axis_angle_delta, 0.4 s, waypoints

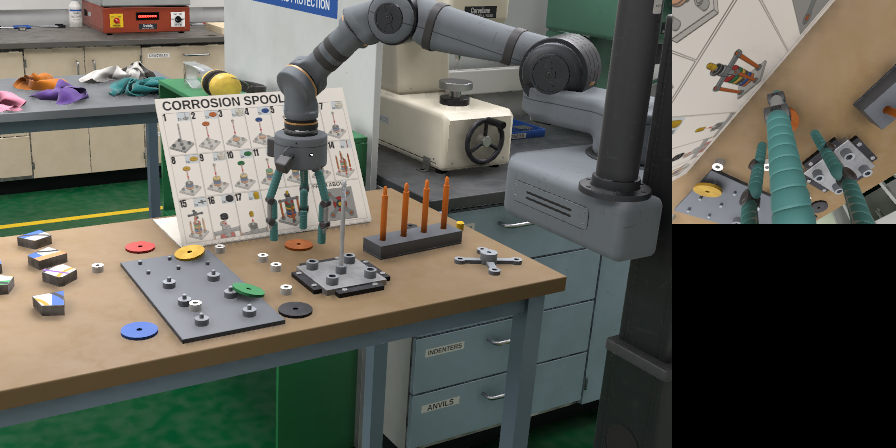R 619 279 829, -1 0 -100, -7 -100 0, 91. Camera -833 996 1401, 83 -46 -32, -47 -88 3

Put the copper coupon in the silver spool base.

position: 0.1 0.1 -1.5; rotation: -0.44 0.89 -0.08 0.2; gripper: 4.7
